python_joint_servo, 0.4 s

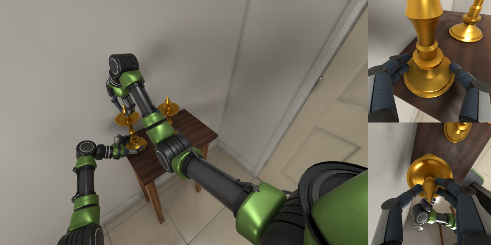R joints -18 62 72 15 -96 163, 727 23 1046, 0 0 -100, -75 -66 0, 24, tips 0 -23 145, 12 19 147, -12 19 147. L joints 0 30 74 66 -98 24, 720 28 829, 59 -66 -46, -78 -62 -11, 80, tips 0 49 145, 12 -46 147, -12 -49 146. Torso joints 466. Base. Camera 112 -29 1478, 69 -26 -67, -36 -93 0
right.servo_j([-0.322, 1.078, 1.250, 0.256, -1.668, 2.849])
right.gripper.move(0.024)
right.move_thumb(0.000, -0.023, 0.145)
right.move_index(0.012, 0.019, 0.147)
right.move_middle(-0.012, 0.019, 0.147)
left.servo_j([-0.004, 0.517, 1.283, 1.150, -1.708, 0.420])
left.gripper.move(0.080)
left.move_thumb(0.000, 0.049, 0.145)
left.move_index(0.012, -0.046, 0.147)
left.move_middle(-0.012, -0.049, 0.146)
torso.move(0.466)
base.move(0.000, 0.000, 0.000)

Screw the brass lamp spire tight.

right.servo_j([-0.263, 1.216, 0.945, 0.724, -1.893, 2.103])
right.gripper.move(0.034)
right.move_thumb(0.000, -0.027, 0.146)
right.move_index(0.012, 0.023, 0.147)
right.move_middle(-0.012, 0.023, 0.147)
left.servo_j([-0.004, 0.515, 1.277, 1.145, -1.707, 0.418])
left.gripper.move(0.078)
left.move_thumb(0.000, 0.049, 0.146)
left.move_middle(-0.012, -0.047, 0.147)
